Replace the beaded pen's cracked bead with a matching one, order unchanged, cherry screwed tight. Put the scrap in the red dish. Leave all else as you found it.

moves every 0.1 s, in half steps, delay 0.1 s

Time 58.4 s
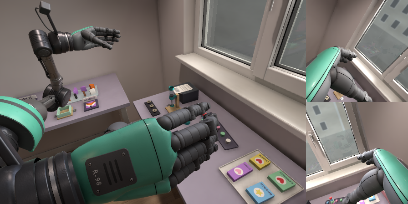C535 R501542291538543582591465477096t515488623i521606624m504606625r487607622l472604602e457576185 L461533396595531496492514401096t515512623i521394624m504394625r487393622l472396602e377592407

hold
B502503502
B509511509
B517522518
B525533527
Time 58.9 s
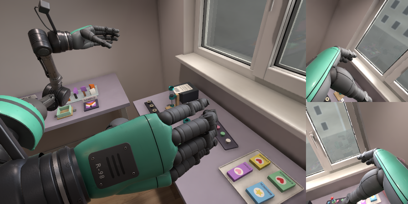C535 R503542297536543583591464479096t515488623i521606624m504606625r487607622l472604602e462576192 L460532401595531499494515401096t515512623i521394624m504394625r487393622l472396602e376592412

R506504515 B531542533
B536548537
B537550539
B536548539
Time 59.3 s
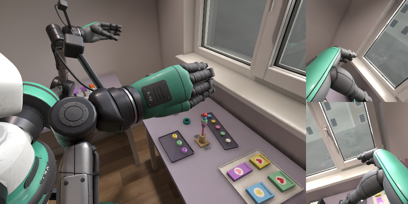C535 R512542333527543586593465488096t515488623i521606624m504606625r487607622l472604602e481576222 L459533432595531508504514401096t515512623i521394624m504394625r487393622l472396602e374592432

B533544536
B529538531
B522530524
B515519515
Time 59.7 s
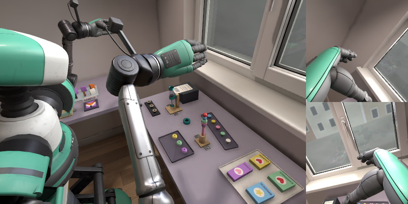C535 R516542361520544588594465496096t515488623i521606624m504606625r487607622l472604602e493576245 L455534455594531516512514402096t515512623i521394624m504394625r487393622l472396602e370592447

hold
hold
hold
hold
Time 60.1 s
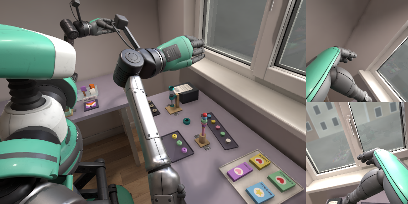C535 R516542366519543588594465498096t515488623i521606624m504606625r487607622l472604602e497576254 L453533459593531518514514402096t515512623i521394624m504394625r487393622l472396602e369592452

hold
hold
hold
hold
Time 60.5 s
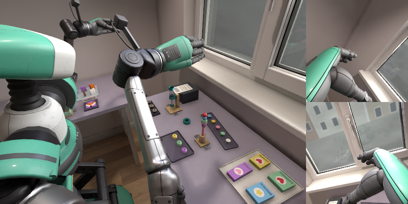C535 R516542367518543588594465498096t515488623i521606624m504606625r487607622l472604602e497576254 L454534460593531518514514402096t515512623i521394624m504394625r487393622l472396602e369592452

hold
hold
hold
Rm500498500
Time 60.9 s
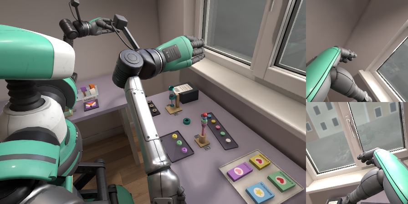C535 R516542367518543588594465498096t515488623i521606624m504606625r487607622l472604602e497576254 L453533460593531518514514402096t515512623i521394624m504394625r487393622l472396602e369592452

Ri498500500m500481499r500489501l500498501
Ri496500500m500456485r500458494l502476507
Ri495500500m502445462r502437467l506446496
Rm502459456r503449447l507439468
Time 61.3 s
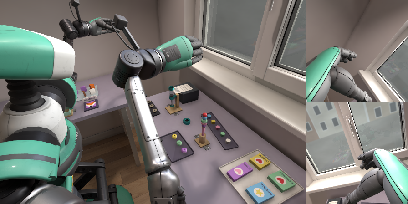C535 R516542367518543588594465498081t515488623i517606624m504561609r488562613l474577609e497576254 L453533459593531518514514402096t515512623i521394624m504394625r487393622l472396602e369592452

Ri498500500m502482469r502477457l505461455
Rl501489465
Rm500499494r500500496l500501484
Rm500500495r500500498
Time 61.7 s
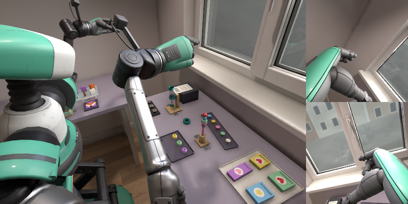C535 R516542367518543588594465498072t515488623i516605624m506543578r490539571l478539563e497576254 L453533459593531518514514402096t515512623i521394624m504394625r487393622l472396602e369592452

Rr500501495l501500497 Lm500502500
Rr500501496 Li498500500m500519499r500511501l500502501
Rr500500498 Li496500500m500544485r500542494l502524507
Rr500500499 Li495500500m502555462r502563467l506554496
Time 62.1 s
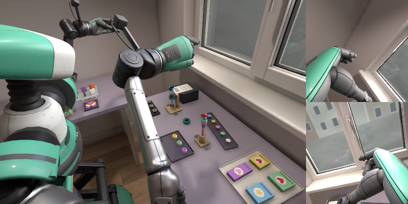C535 R516542367518543588594465498072t515488623i515605624m506543574r490540567l479539560e497576254 L453533459593531518514514402092t515512623i519394624m504416623r487410622l472402605e369592452

Lm502541456r503551448l507561468
Li498500500m502518469l505539455
Ll501511465
Lm500501494l500500486
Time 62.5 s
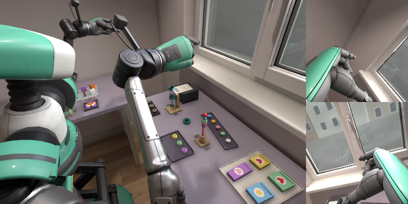C535 R516542367518543588594465498072t515488623i515605624m506543574r490540566l479539560e497576254 L453533459593531518514514402071t515512623i516395624m506457579r490461571l479462566e369592452

Lm500500495r500499495l501500495
R498500501 Ll501499496
R493502504502496503500 Lr500500498l501500498
R485508509502490508500 Lr500500499l500499499
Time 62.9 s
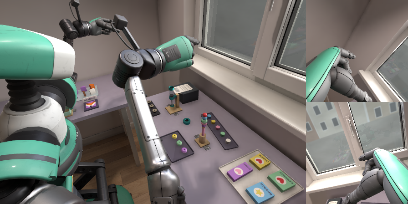C535 R516542367517543589594465498072t515488623i515605624m506543574r490540566l479539560e497576254 L453533459593531518514514402072t515512623i515394624m506457574r490460567l479461560e369592452

R475512517503484512500e499500498 Ll500500499
R462518523506478518500e498500497
R451520527508472525500e497502495
R440522529511468533500e497506495
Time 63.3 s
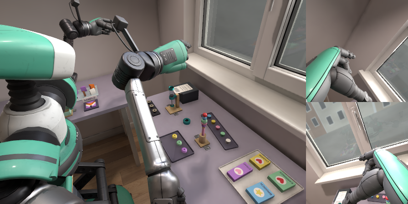C535 R508546372499541591597477511072t515488623i515606624m506543574r490540566l479539560e497577253 L454533460593531518514514402072t515512623i515394624m506457574r490460566l479461559e369592452

R430518528515464540500e496506493
R419516525516460546500e497508490
R410508521518456554500e497508490
R406498514521454562500e495510491
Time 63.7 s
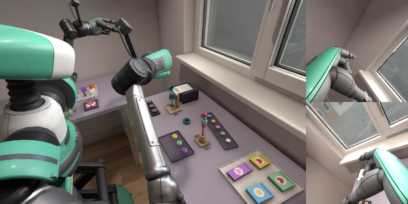C535 R490548377463524590593505536072t515488623i515606624m506543574r490540566l479539560e496578252 L454533459593531518514514402072t515512623i515394624m506457574r490460566l479461559e369592452

R408484506524456572500e495510491
R415470497525456581500e494510490
R426456488527458589500e494512490
R447442481529462595500e494512490
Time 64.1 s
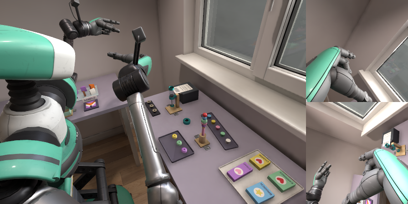C535 R472541377437479575564540565072t515488623i515606624m506543574r490540566l479539560e495580250 L453533460593531518514514402072t515512623i515394624m506457574r490460566l479461559e369592452

R470436476528466602500e494512490
R498430473529470606500e495512491
R525432471526476610500e493512492
R554446473524480614500e494516494
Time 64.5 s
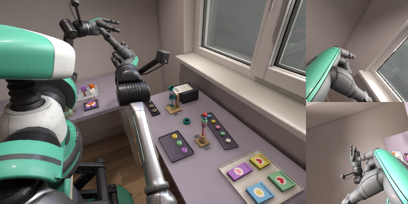C535 R471526371461425553511554583072t515488623i515606624m506543574r490540566l479539560e494582248 L453533460593531518514514402072t515512623i515394624m506457574r490460566l479461559e369592452

R576462476522486615500e494516494
R597488479520492616500
R611514483516500616500
R615544485512504614500e493512492
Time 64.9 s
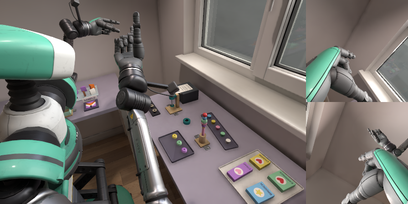C535 R492521366528413540469531590072t515488623i515606624m506543574r490540566l479539560e493584246 L454533459593531518514514402072t515512623i515394624m506457574r490460566l479461559e369592452

R610570486508508611500e493514492
R601596486503512607500e493512492
R586614484499516603500e495508491
R568626481495518596500
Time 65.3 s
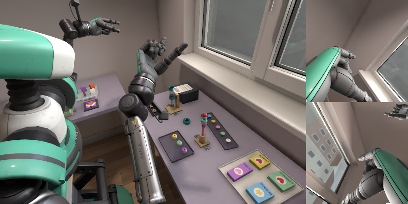C535 R513537363579449534463503593072t515488623i515606624m506543574r490540566l479539560e492586245 L453533459593531518514514402072t515512623i515394624m506457574r490460566l479461559e369592452

R547632477490520589500
R529630474488520582500
R511626472487520575500
R499616470484518568500
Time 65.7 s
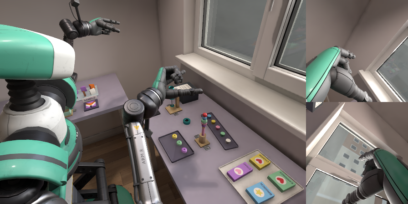C535 R523570356597513521480490598072t515488623i515606624m506543574r490540566l479539560e490588243 L453533459593531518514514402072t515512623i515394624m506457574r490460566l479461559e369592452

R490602468484518559500
R484586470485516549500
R482568474486512539500
R482548478490508529500
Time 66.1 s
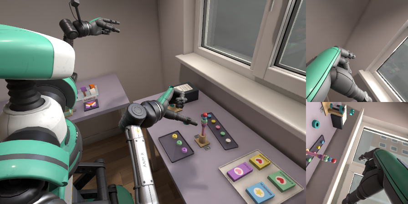C535 R520590350588548508494496600072t515488623i515606624m506543574r490540566l479539560e489589242 L453533459593531518514514402072t515512623i515394624m506457574r490460566l479461559e369592452

R485532483492506521500
R489520490495504515500
R495510496
R499502498499502503500
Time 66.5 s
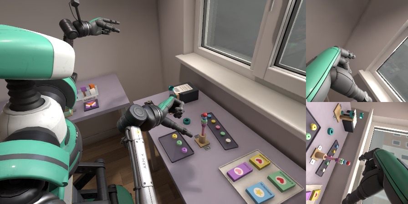C535 R518595347582557503497500600072t515488623i515606624m506543574r490540566l479539560e489589242 L453533459593531518514514402072t515512623i515394624m506457574r490460566l479461559e369592452

hold
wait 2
R500500500
Le518510503
Le533518504
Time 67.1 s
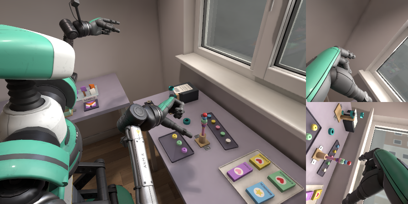C535 R518595347582558502497500600072t515488623i515606624m506543574r490540566l479539560e489589242 L453533459593531518514514402072t515512623i515394624m506457574r490460566l479461559e370593452

Le537520504
L502498499e537518504
Le540518501
R500502500t500502501i500498501 L502500496500502500500t500498501i500502501e542520500
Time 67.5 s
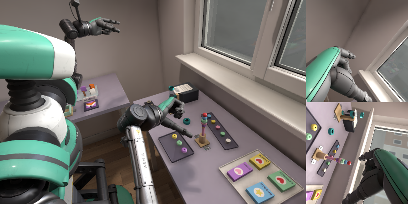C535 R518596347582558502497500600072t515488623i515606624m506543574r490540566l479539560e489589242 L453533460593531518514514402072t515512623i515394624m506457574r490460566l479461559e378596453

R503528510500500496500t500507501i500493501 L516510484508512505500t500493501i500507501e534528494
R511562522498500489500t500512501i500488501 L534522468517524509500t500488501i500512501e521536488
R518594534500500484500t500514501i500488500 L551532453526538512500t500486501i500512500e510544482
R521614539502500480500 L563540442531546517500
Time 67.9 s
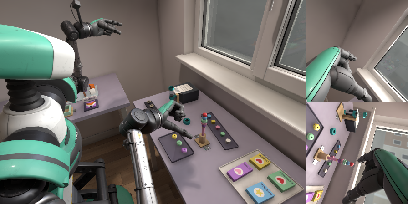C535 R519601349584555502498500600062t515493624i515597626m506543574r490540566l479539560e489592243 L457535456594533512506520402062t515507624i515403626m506457574r490460566l479461559e382601451

R520620542502500480500i500492500e486564523 L569544436532552518500i500508500
R519616540502498480500t500503498i500488500 L572544434535552519500t500497498i500512500
R517604536501498483500t500508499i500494500 L572544434535554519500t500492499i500513500
R513590530501500486500t500511500i500496500 L574544433535554519500t500489500i500504500
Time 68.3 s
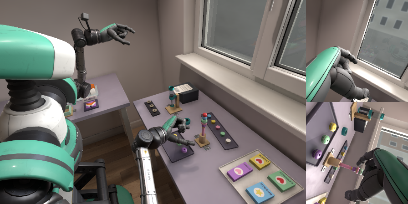C535 R524627358591542502497500600042t515505624i516582626m506543574r490540566l479539560e485608250 L472546441587547487465542416042t515494624i516418626m506457574r490460566l479461559e383608448

R512568523500500488500t500503500i500496500 L573544431535554519500t500499500i500501500
R507550516501500490500t501514499i501481498m500500498r500500498l500501498 L575544430535554519500t500491500i500511499m500500499r500500499
R503526510t500502500i500498500m500500501r501500500l500501500 L576542429534554517500t500501500i500502500m500500501r499500500
R500510504t500510499i500493499m501500500r500500499l500500499 L576542429534554517500t500496500m500500501r499500500
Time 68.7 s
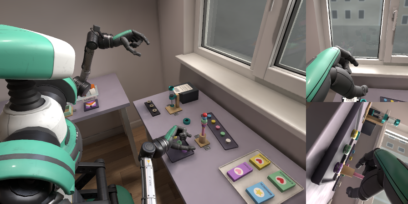C535 R526640362594534502498500600025t516517624i516570625m506543573r490540565l479539559e483615254 L487556427571564471432551448029t515486625i515427625m506457574r490460566l479461559e384600452

R501500502500498500500t499496500i499509500m500500501r500500501l500500501 L576544429534552517500t500498500m500500501e560454518
Ri499505500 L576544429535552519500e600484503
L577544426535554519500r501500500
L579544425535554519500
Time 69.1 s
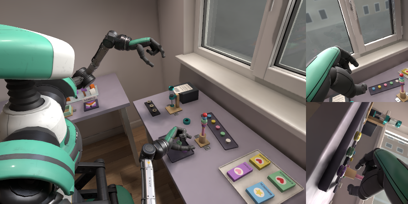C535 R526641363594534503497500600029t515516624i515577625m506543574r490540566l478539560e483615253 L502566412549580466413548489029t515483625i516423626m506457575r489460566l479461559e402595453

Ri500501500 L576544424536554518500
L576544424536552518500
R499500498 L576546424536552518500
L577546422535552519500
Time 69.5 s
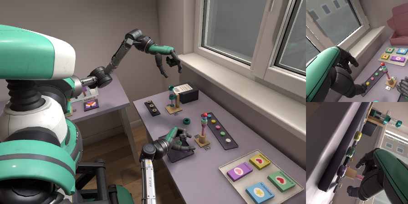C535 R526641363594534503497500600031t515515624i515578625m506543574r490540566l478539560e483615253 L517576398525593474411533533028t515483624i516423626m506457575r490460566l479461559e428592444

L575548423535552519500
L572550425535552519500
L565554429533544516500
L558556433525534511500
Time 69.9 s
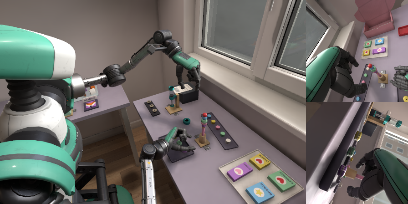C535 R526641363594534503497500600031t515515624i515578625m506543574r490540566l478539560e483615253 L531586383504600491427509568028t515483624i516423626m506457575r490460566l479461559e449583427

L547556442515520505500
L538554454505508501500
L527546467
L518536475
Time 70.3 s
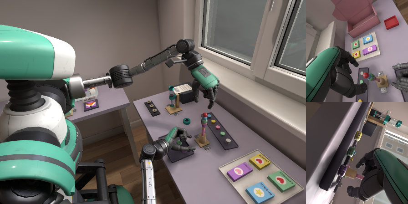C535 R526641363594534503497500600031t515515624i515578625m506543574r490540566l478539560e483615253 L541598372500600500437500577028t515483624i516423626m506457575r490460566l479461559e455582415

L510520485
hold
hold
hold
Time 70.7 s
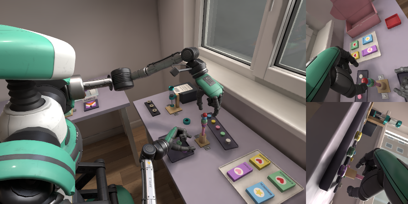C535 R526641363594534503497500600031t515515624i515578625m506543574r490540566l478539560e483615253 L542601370500600500436500577028t515483624i516423626m506457575r490460566l479461559e456583414

hold
R514482512t500503500i500498500 L499502503t500498500i500502500
R530464526t500505500i500495500e523484526 L498504504t500496500i500504500m500500499
R538454533e529480534 L499506505t500491499i500509499m500500497r500499498l500499499
R539460530t500504500i500495500e526482531 L499506505t500498500i500502500m500499500r499500500l500499500
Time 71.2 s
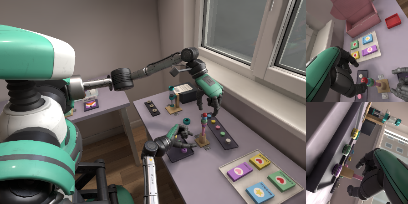C535 R530636366594534503497500600026t515518624i515575625m506543574r490540566l478539560e486612257 L542602370500600500436500577024t515480624i516426626m506457574r490460566l479461559e455584415

R538472524t500504500i500496500e518488526 L498506504t500502500i500498500m500500501l500500501
R540484516i500496500e513490518 L499502503i499496500r500500501
R534498510t500503500i500496500e507494512 L499504503
R527504502t500503500i500496500 L498504504
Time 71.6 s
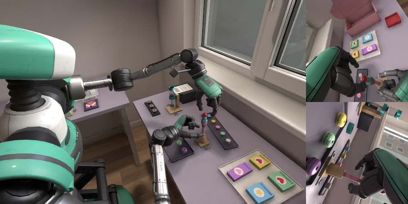C535 R537631370594534503497500600021t515522624i515571625m506543574r490540566l478539560e489611261 L542603371500600500436500577024t515480624i515426625m506457574r490460566l479461560e455585415

R514502501t500504500i500496500 L498504504
R504502500t500504500i500496500
Rt500504500i500496500 L498502501
Rt500504500i500496500 L499502503
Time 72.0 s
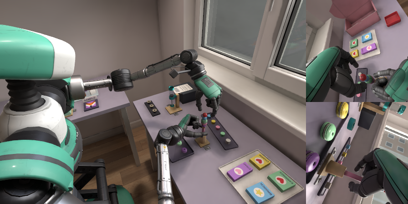C535 R541632371594534503497500600015t515526624i515567625m506543574r490540566l478539560e489610262 L542604372500600500436500577025t515481624i515425625m506457574r490460566l479461560e455585416

Rt500504500i500495500 L499502503
Rt500504500i500495500 L499502503
Rt500504500i500495500
Rt500504500i500495500 L499502503
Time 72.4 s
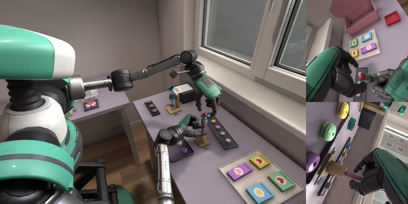C535 R541632371594534503497500600006t515531624i516561625m506543574r490540566l478539560e489610262 L542605372500600500436500577025t515481624i515425625m506457574r490460566l479461560e455586416

Rt500504500i501495500
Rt500504500i501495500 L498500501
Rt500501500i500498500
Rt501506498i501493497m500500499r500500499l500500499 L498500501
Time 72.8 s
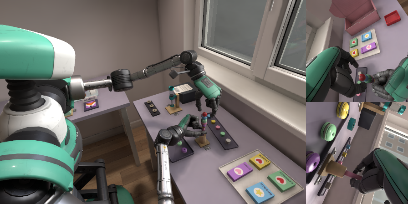C535 R541632371594534503497500600002t515534625i516557626m506543574r490540566l478539560e489610262 L542605372500600500436500577025t515481624i515425625m506457574r490460566l479461560e454586416

Rt501513495i502487494m500500497r500500497l501500497
Rt502517494i503484493
Rm500500497r500500497l501501497
Rm500500497r500500497l501500498
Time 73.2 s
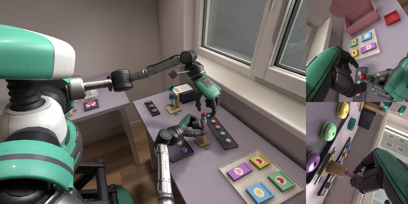C535 R541632371594534503497500600000t515535624i516555625m506543571r490540563l479539557e489610262 L542605373500600500436500577025t515481624i515425625m506457574r490460566l479461560e454586416

Rm500500497l500500498
Rm500500497r500500497l500500498
hold
R496498500m500500497r500501497l500501498
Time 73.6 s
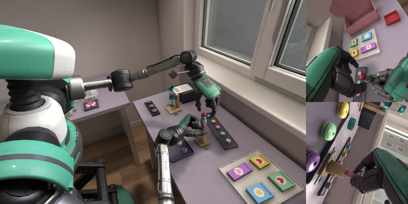C535 R541632371594534503497500600000t515535624i517555625m506544568r490540560l479540554e489610262 L542605373500600500436500577025t515481624i515425625m506457574r490460566l479461560e454586416

hold
Rm500500497r500501498l500501498
R498498501
hold
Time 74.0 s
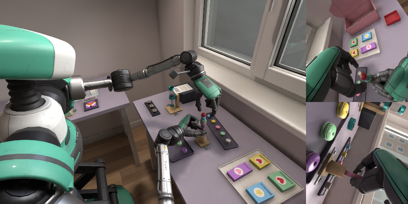C535 R541632371594534503497500600000t515535624i517555625m506544564r490541557l478541552e489610262 L542605373500600500436500577025t515481624i515425625m506457574r490460566l479461560e454586416

Rm500501498r499501499l500501499 L497504499t500494500i500504500
L496512500
L494516501i500504500
Rt502516494r500502499 L494514501t500496500i500504500
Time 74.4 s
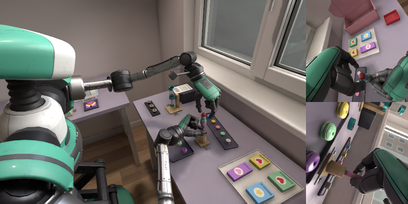C535 R541632371594534503497500600000t515535624i517555625m506545563r490542556l478542551e489610262 L541607373500600500436500577018t515476624i515428625m506457574r490460566l479461560e454587417

L496508500t500496500i500504500
Lt500496500i500504500
Lt500496500i500504500
Lt500496500i500504500
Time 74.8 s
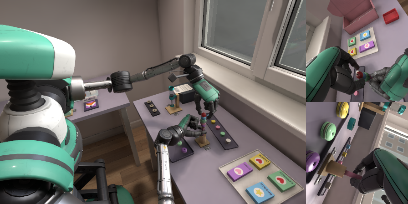C535 R541632371594534503497500600000t516535624i517555625m506545563r490543556l478542551e489610262 L541608373500600500436500577012t515471624i515433625m506457574r490460566l479461560e453588417

Lt500499500i500505500
Lt499501500i500505500
Li500505500
Li501505500
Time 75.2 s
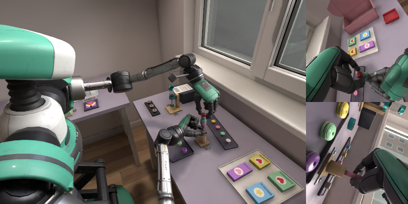C535 R541632371594534503497500600000t516535624i517555625m506545563r490543556l478542551e489610262 L541608373500600500436500577009t515471625i515438625m506457574r490460566l479461560e453588417

Li501505500
Li500505500
Lt500495499i500503499l500500499
Lt501491498i501507497m500500498r500500498l500500498
Lt501487496i502511495m500500497r500500497l501500497
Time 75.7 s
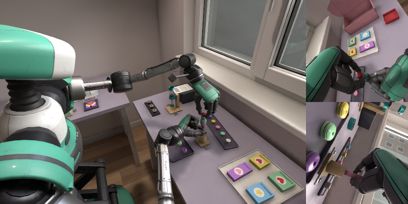C535 R541632371594534503497500600000t516535624i517555625m506545563r490543556l478542551e489610262 L541608373500600500436500577007t515471624i516442626m506457574r490460566l478461559e453588417

L497498502t501488497m500500497
Lt501488497m500500497r500500497l501499497
L498496501m500500497r500500497
Lt501489497m500500497l500500498
